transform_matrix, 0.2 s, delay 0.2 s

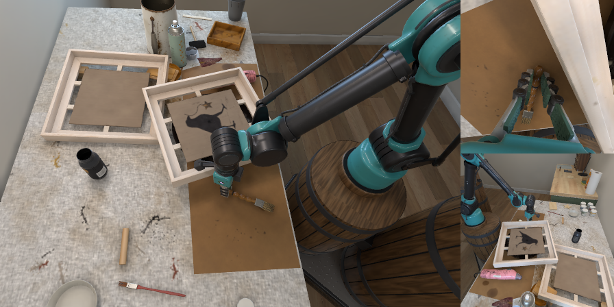R 552 368 783, -9 -3 -100, 32 -95 0, 16. Camera 398 652 1576, 25 -43 -87, -77 -63 9
matrix: 0.943 0.321 -0.085 0.552 0.319 -0.947 -0.027 0.368 -0.089 -0.002 -0.996 0.783; gripper: 0.016

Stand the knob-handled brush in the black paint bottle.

matrix: 0.943 0.321 -0.085 0.552 0.320 -0.947 -0.027 0.368 -0.089 -0.002 -0.996 0.799; gripper: 0.008
